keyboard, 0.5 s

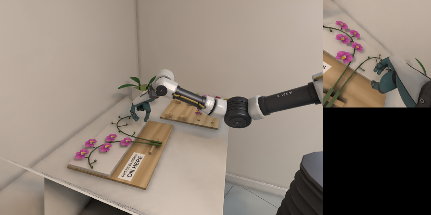R -87 438 727, 0 100 0, -96 0 27, 26, tips 15 27 124, 24 68 125, 6 68 125, -10 40 66, -21 39 59. Base. Camera 1333, 1 46 89, 100 -2 0

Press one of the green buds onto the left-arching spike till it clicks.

> f1 w1 z2 thumb 0 -1 0 B -32 -83 -10.8
